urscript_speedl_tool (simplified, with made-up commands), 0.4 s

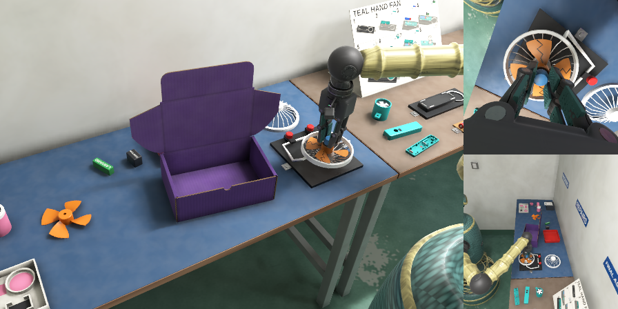R 305 800 993, 1 100 0, -72 1 69, 22. Camera 905, 3 66 75, 100 -4 0

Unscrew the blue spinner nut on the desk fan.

speedl(in_tool([0.000, 0.000, -0.001, 0.00, 0.02, -1.98]), a=5)
rq_move(215)
